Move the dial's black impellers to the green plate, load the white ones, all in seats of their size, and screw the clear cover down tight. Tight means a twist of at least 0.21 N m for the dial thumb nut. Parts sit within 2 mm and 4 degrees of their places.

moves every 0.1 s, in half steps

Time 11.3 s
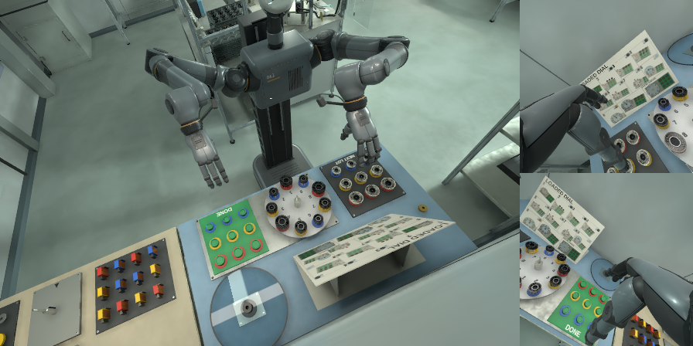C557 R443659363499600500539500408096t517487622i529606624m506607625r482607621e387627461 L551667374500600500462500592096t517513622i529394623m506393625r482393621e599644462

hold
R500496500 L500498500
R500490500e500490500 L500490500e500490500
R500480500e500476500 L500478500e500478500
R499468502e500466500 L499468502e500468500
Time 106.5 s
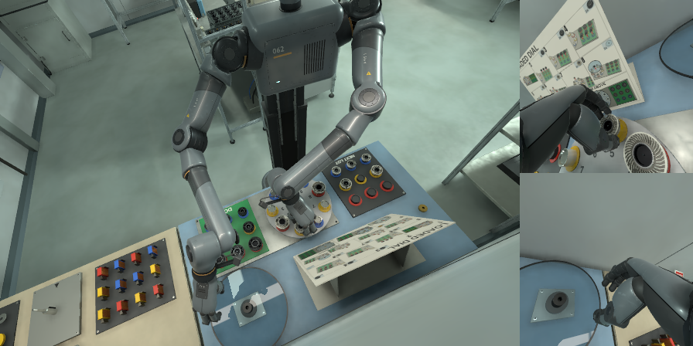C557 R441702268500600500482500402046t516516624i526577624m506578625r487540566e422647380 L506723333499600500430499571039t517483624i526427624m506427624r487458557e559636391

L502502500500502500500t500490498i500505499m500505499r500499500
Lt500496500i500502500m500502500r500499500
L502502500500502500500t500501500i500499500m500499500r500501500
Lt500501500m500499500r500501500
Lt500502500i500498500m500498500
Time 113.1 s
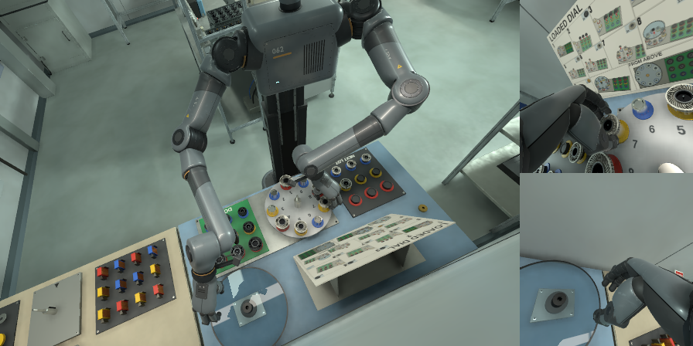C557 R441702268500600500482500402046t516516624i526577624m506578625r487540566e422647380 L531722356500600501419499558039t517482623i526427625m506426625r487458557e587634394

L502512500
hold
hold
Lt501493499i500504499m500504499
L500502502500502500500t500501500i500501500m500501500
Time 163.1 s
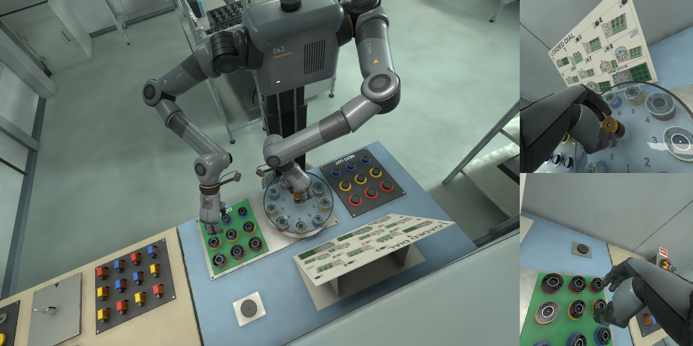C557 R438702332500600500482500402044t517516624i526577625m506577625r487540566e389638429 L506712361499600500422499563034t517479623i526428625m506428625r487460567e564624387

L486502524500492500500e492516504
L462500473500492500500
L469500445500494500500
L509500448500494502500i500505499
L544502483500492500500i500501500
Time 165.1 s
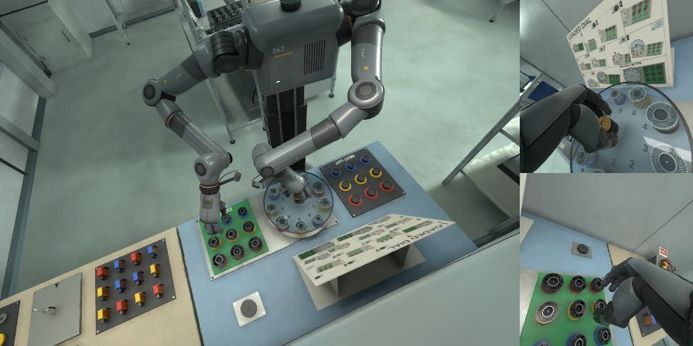C557 R438702332500600500482500402044t517516624i526577625m506577625r487540566e389638429 L502712357500600500407500537036t516478623i526427625m506424626r487460567e556630389

L550500497500494502500
L549500547500492502500
L515498566500492500500
L475500556500492498500e482522508
L452500507500492500500t497494499e452518509
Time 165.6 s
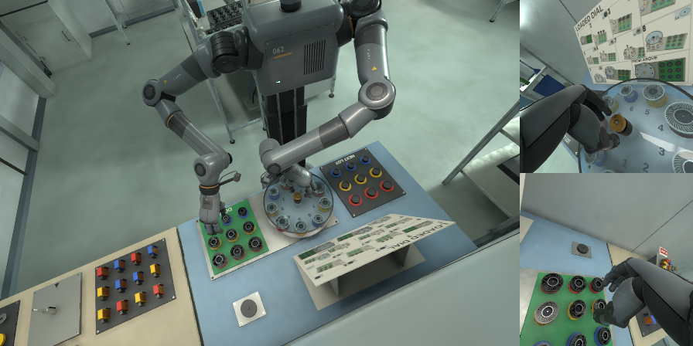C557 R438701332500600500481500402044t517516624i526577625m506577625r487540566e389638429 L507712365499600500405499530035t518480624i526428625m506428625r487460567e562632389

L455502445500492498500t499498500
L485500426500494500500
L527500454i499506499
L550500501500498502500t500501500i500501500
L545500549
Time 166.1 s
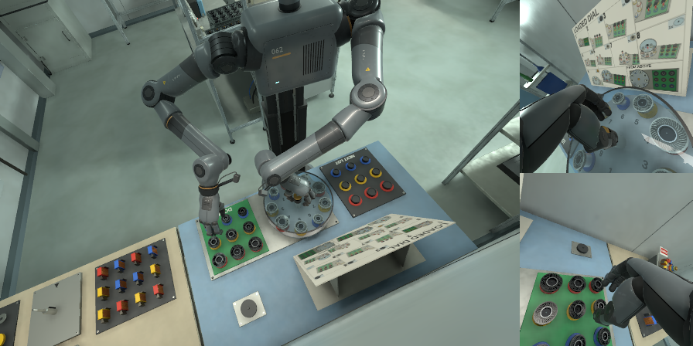C557 R437702331500600500482500402044t517516624i526577625m506577625r487540566e389638429 L507712355499600500403499525034t517479624i526429625m506428625r487460567e560631389

L509498566
L471500555t495492499
L450500507t498493499
L457500445t500498500
L489500426500502500500
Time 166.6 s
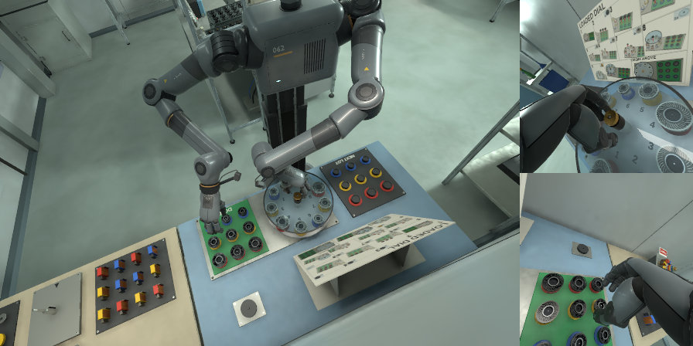C557 R438701332500600500482500402044t517516624i526577625m506577625r487540566e389638429 L503712361500600500403500524038t516478623i526422625m506425625r487460567e555632390

L529500452i499507499m500503499
L548500499i500501500m500505499
L541500549m500501500
L515498554
L486500522t495495499
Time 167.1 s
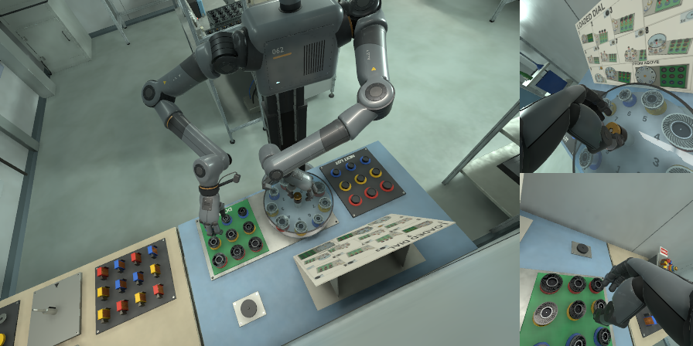C557 R437702331500600500481500402044t517516624i526577625m506577625r487540566e389638429 L509712361499600500403499525041t522486624i526428625m506428625r487460567e563630389

L476500492t494491499
L484500488t496494499
Lt498498500
Lt500501500
hold
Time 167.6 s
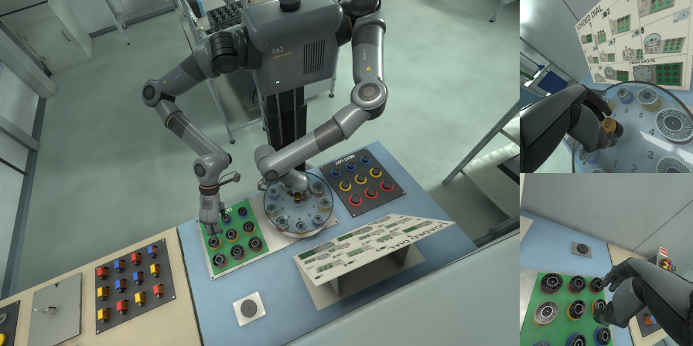C557 R438702331500600500482500402044t517516624i526577625m506577625r487540566e389638429 L506712359499600500403499525033t516477623i526428625m506428625r487460567e559631389

hold
hold
hold
hold
L500498500
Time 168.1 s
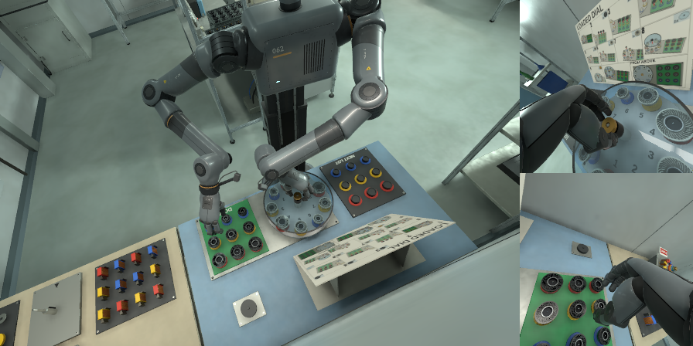C557 R438702332500600500482500402044t517516624i526577625m506577625r487540566e389638429 L506712360499600500403499525034t516478623i526428625m506428625r487460567e559631389

hold
hold
Lt501497500i500504500m500503500
L500502500500502500500t501495500i499506500m500505500
Li499506500m500506500
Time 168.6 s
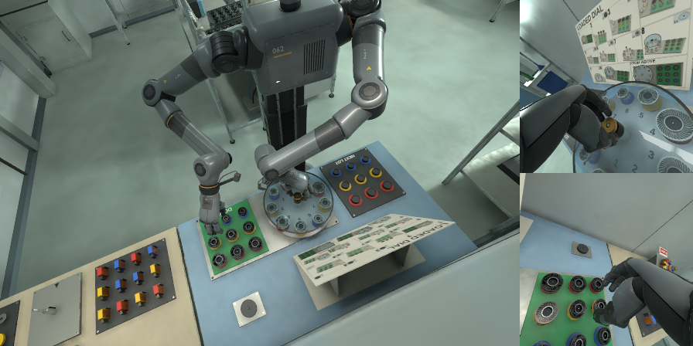C557 R438702332500600500482500402044t517516624i526577625m506577625r487540566e389638429 L506712360499600500403499526029t517476623i525431625m506431625r487460567e559630389

Lt500499500i499506500m500506500
Lt500501500i499506500m500506500
Lt500495499i500504499m500503499
Lt502482495i499508497m500506496r500500498
L498500502500504500500t503470490i499513495m500511494r500500497
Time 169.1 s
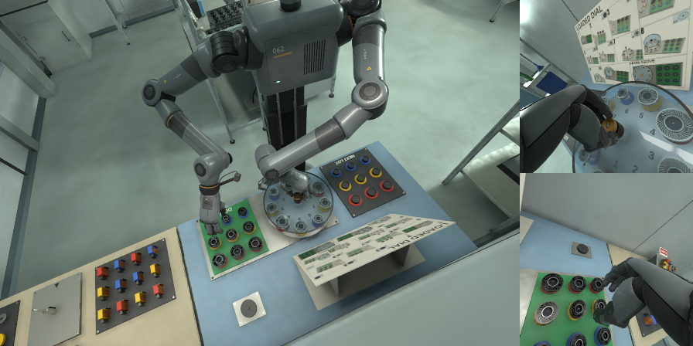C557 R438702332500600500482500402044t517516624i526577625m506577625r487540566e389638429 L506712360499600500403499526023t517475623i525436625m506436625r487460566e559630389

L498500500500524500500t503468489i499515495m500513494
L500498500500544500500i499516494r500500497
L500498500500554500500i499517494r500500497
L500498500500558500500r500500497
L500498500500558500500r500500497
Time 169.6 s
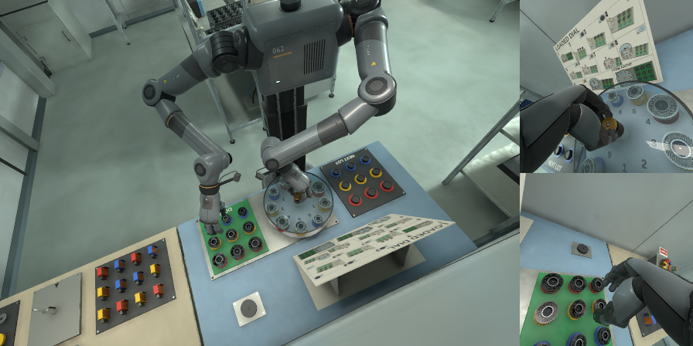C557 R438702332500600500482500402044t517516624i526577625m506577625r487540566e389638429 L506712360500600500421500561020t519473623i525435625m506437624r487460561e564625387

L500498498500558500500e534476495
L500498498500558500500t499471489r500499497
L498500498500556500500
L498500500500542500500
L498498500500528500500t496471489r500499499
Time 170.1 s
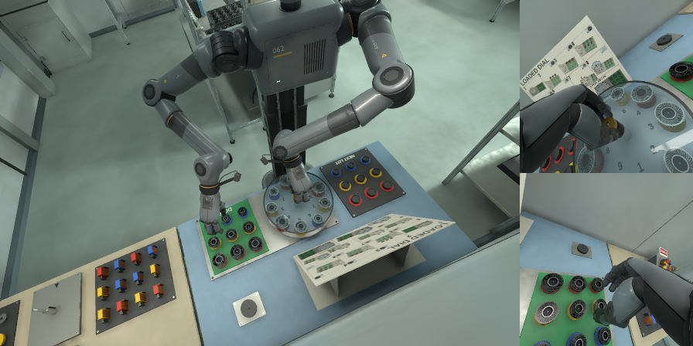C557 R438701332500600500482500402044t517516624i526577625m506577625r487540566e389638429 L506712360500600500459500591020t522472623i525435625m506438624r487459558e571618386

L498500498500498500500
hold
hold
hold
hold
L500500500500502500500t496475491i499515495m500509496r500499499
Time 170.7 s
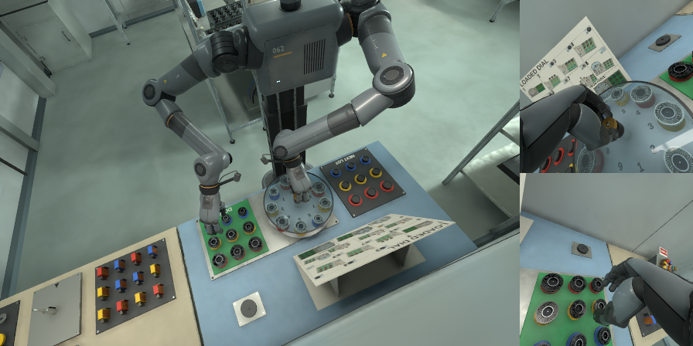C557 R438701332500600500482500402044t517516624i526577625m506577625r487540566e389638429 L506712360500600500458500591020t521473623i525435625m506437624r487458557e571618386

L500500500500504500500t498489497i500506498m500504498
Lt500501500i500499500m500499500r500501500
Lt500501500r500501501
L498500498t499502500i500499500m500498500
Lt499502500i500498500m500498500
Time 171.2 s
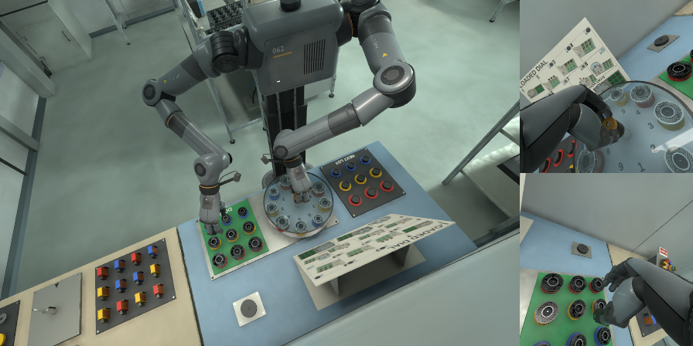C557 R438702332500600500481500402044t517516624i526577625m506577625r487540566e389638429 L506712360500600500459500591025t521475624i525433625m506435624r487458557e571618386

L498498500500498500500t499504500i500495500m500495500
L500492500t498509500i501491500m500488500r500501504
L502484502t497511500i501489500m500485500r500501505
L504472502t497508500m500490501r500501505
L508454504r500501505
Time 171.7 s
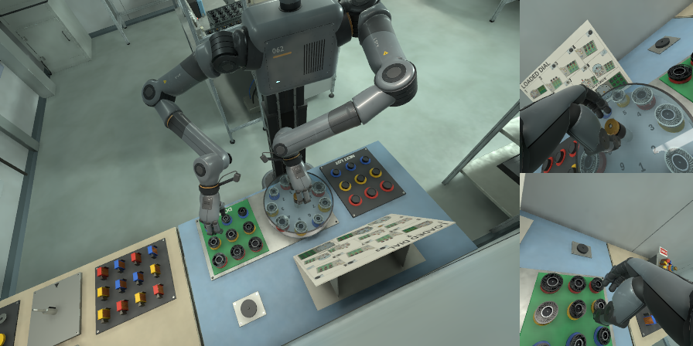C557 R438702332500600500481500402044t517516624i526577625m506577625r487540566e389638429 L506709360500600500458500591049t518486624i526421625m506420624r487459562e572616386

L518440510t499501500r500501504
L540436521r500500503
L563440533
L575450541r500500501
L579460543e572464527
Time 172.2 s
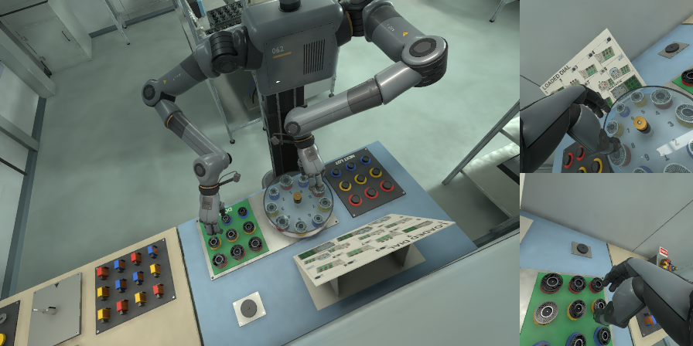C557 R438702332500600500482500402044t517516624i526577625m506577625r487540566e389638429 L518693367500600499459500591051t517487624i527420625m506420625r487460566e586602388

L571470541
L559478533
L540488521
L524494514
L512498506
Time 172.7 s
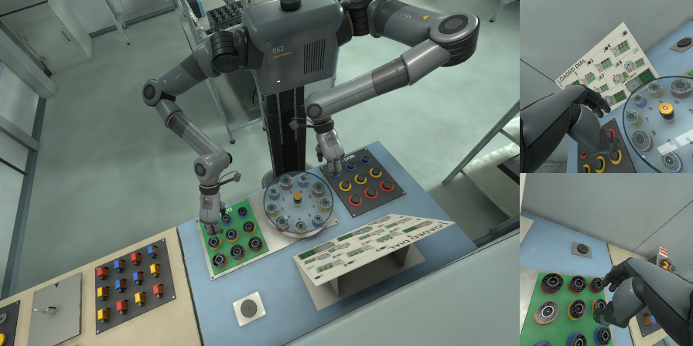C557 R438702332500600500482500402044t517516624i526577625m506577625r487540566e389638429 L532687374500600500458500591051t517487624i527420625m506420625r487460567e600596395

L504500502
hold
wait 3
L500500498
hold
hold
